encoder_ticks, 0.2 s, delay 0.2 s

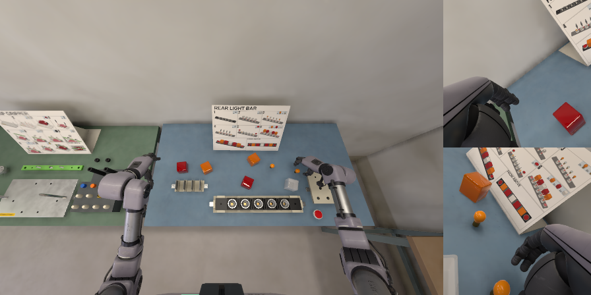R joints 1 35 83 59 -56 -43, 454 -452 70, 0 0 -100, 87 50 0, 50, tips 15 14 124, 23 79 125, 5 79 125, -11 40 66, -27 38 59. L joints -10 14 132 10 -84 10, 400 309 232, 0 0 -100, -100 0 0, 96, tips 15 12 123, 26 -105 124, 5 -106 125, -16 -106 122, -40 -102 103. Torso joints 652. Base. Head 0 66. Camera 220 0 892, 41 0 -91, 0 -100 0
2059,2446,2988,2721,1414,1564,50,15,14,124,23,79,125,5,79,125,-11,40,66,-27,38,59,1929,2211,3548,2158,1097,2157,96,15,12,123,26,-105,124,5,-106,125,-16,-106,122,-40,-102,103,652,0,0,2048,2049,2797

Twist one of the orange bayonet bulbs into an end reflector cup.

2079,2416,2921,2729,1437,1497,34,15,23,124,23,70,125,5,70,125,-12,40,65,-27,38,59,1929,2211,3548,2158,1097,2157,96,15,12,123,26,-105,124,5,-106,125,-16,-106,122,-40,-102,103,652,0,0,2048,2049,2797
